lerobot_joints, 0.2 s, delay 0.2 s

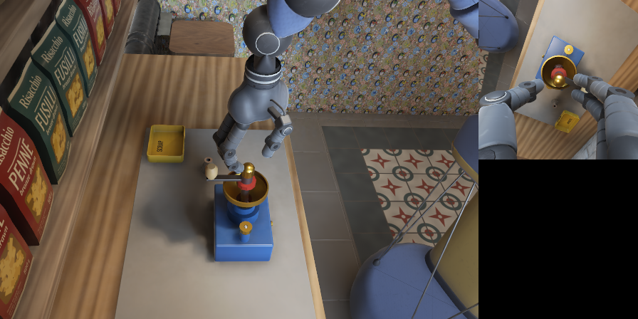R joints 130 27 -122 97 -73 33 150, 791 -152 281, 0 0 -100, 100 9 0, 50, tips 0 -37 177, 15 36 178, -15 36 178. Torso joints 591. Camera 1049 344 843, -29 -63 -72, -93 36 7
{"j1.pos": 129.7, "j2.pos": 26.5, "j3.pos": -122.5, "j4.pos": 97.3, "j5.pos": -73.1, "j6.pos": 32.7, "j7.pos": 150.2, "grip.pos": 33, "thumb_x.pos": 0.0, "thumb_y.pos": -36.8, "thumb_z.pos": 176.7, "index_x.pos": 15.2, "index_y.pos": 35.6, "index_z.pos": 178.2, "middle_x.pos": -15.2, "middle_y.pos": 35.6, "middle_z.pos": 178.2, "t1.pos": 591.4}

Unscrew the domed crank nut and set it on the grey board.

{"j1.pos": 128.0, "j2.pos": 27.2, "j3.pos": -122.4, "j4.pos": 98.2, "j5.pos": -72.3, "j6.pos": 30.8, "j7.pos": 150.8, "grip.pos": 21, "thumb_x.pos": 0.0, "thumb_y.pos": -26.2, "thumb_z.pos": 176.1, "index_x.pos": 15.2, "index_y.pos": 26.1, "index_z.pos": 177.8, "middle_x.pos": -15.2, "middle_y.pos": 26.1, "middle_z.pos": 177.8, "t1.pos": 591.3}
